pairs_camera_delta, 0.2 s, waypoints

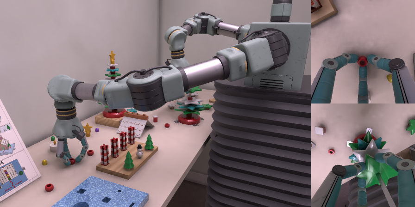R 124 -65 1202, 16 93 32, 99 -17 -1, 33, tips 0 -2 144, 32 16 146, -33 16 146. L -279 183 861, -1 95 31, -31 29 -91, 21, tips 0 18 146, 17 -10 146, -15 -9 147. Base. Camera 455, 1 -95 -30

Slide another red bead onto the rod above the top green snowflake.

R: position x=+0 y=+26 z=+8 rotation rx=+0.0 ry=-0.1 rz=+0.2 grip=-15 thumb thumb_x=+0 thumb_y=+3 thumb_z=-2 index index_x=-19 index_y=-4 index_z=-6 middle middle_x=+18 middle_y=-3 middle_z=-5 | L: position x=+0 y=+0 z=+0 grip=-17 thumb thumb_x=+0 thumb_y=-5 thumb_z=+0 index index_x=-3 index_y=+2 index_z=+0 middle middle_x=+5 middle_y=+3 middle_z=-1 | base forward=+0 left=+0 turn_left=+0.0
